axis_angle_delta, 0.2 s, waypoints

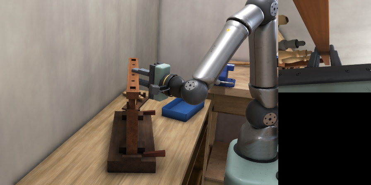R 460 207 253, 93 -38 1, -1 0 100, 21. Base. Camera 134 1178 568, 29 -89 -34, -95 -31 2

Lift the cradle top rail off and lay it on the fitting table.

position: 0.1 -0.2 0.2; rotation: 0.97 -0.24 0.08 1.2; gripper: 0.0
base: 0.0 0.0 0.0
